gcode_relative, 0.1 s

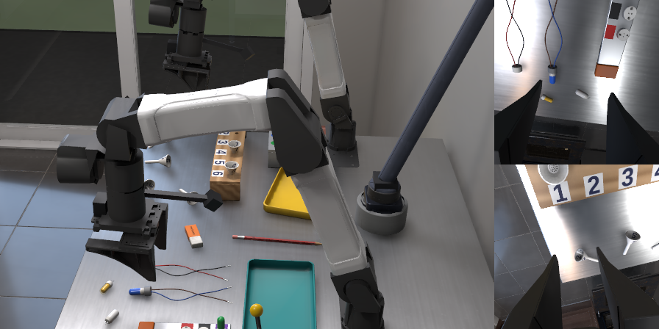R 383 -297 124, 12 13 -98, -3 99 12, 44. L 396 294 117, 3 -3 -100, 6 100 -3, 75. Camera 211 1195 851, 4 -85 -52, -100 -5 1

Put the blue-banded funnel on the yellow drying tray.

T1 G91 G1 X-10.1 Y-0.9 Z1.3 A2.6 B-5.2 C2.5 S44.3
